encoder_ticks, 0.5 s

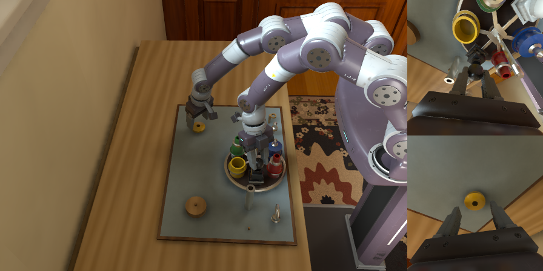R joints -5 63 25 46 -12 41 59, 606 -172 857, 11 -12 -99, 71 70 -1, 67. L joints -24 34 27 91 -15 43 156, 395 84 940, -15 26 -95, -87 -49 0, 33. Torso joints 775. Base. Camera 506 795 1873, 5 -66 -75, -100 -5 -3
1992,2765,2332,2571,1913,2510,2720,67,1775,2433,2359,3082,1876,2542,3820,33,775,0,0,2048

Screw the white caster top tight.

1991,2770,2332,2568,1912,2505,2723,67,1775,2444,2365,3078,1870,2529,3829,19,775,0,0,2048
